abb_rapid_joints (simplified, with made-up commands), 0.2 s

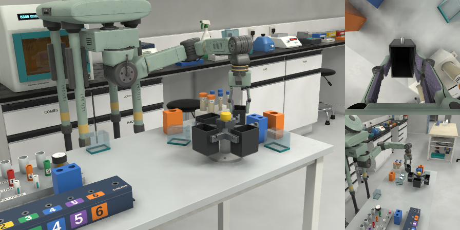R joints -91 99 81 102 79 97 35, 613 307 877, 0 0 -100, -74 -67 0, 47. Torso joints 592. Base. Camera 1659 -730 1302, -79 54 -29, 58 82 -4
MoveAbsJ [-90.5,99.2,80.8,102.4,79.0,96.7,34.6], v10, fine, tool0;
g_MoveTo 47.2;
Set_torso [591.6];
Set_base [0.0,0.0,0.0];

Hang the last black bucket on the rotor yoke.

g_MoveTo 35.4;
